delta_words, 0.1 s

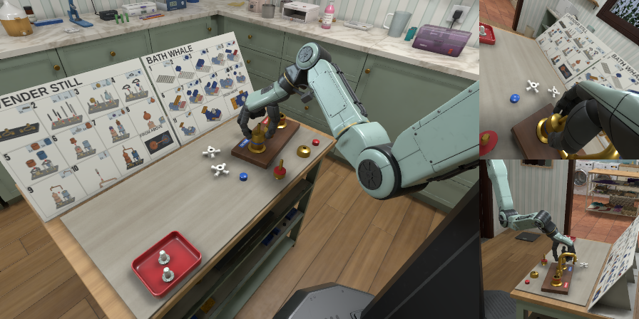R 75 469 676, 0 100 0, -99 0 12, 38, tips 19 25 148, 31 82 150, 8 83 150, -13 52 67. Base. Camera 561, 2 65 76, 100 -4 0

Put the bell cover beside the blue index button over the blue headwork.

R down 1 open 1t501500500i500501500m500501500r500500500 B500500500
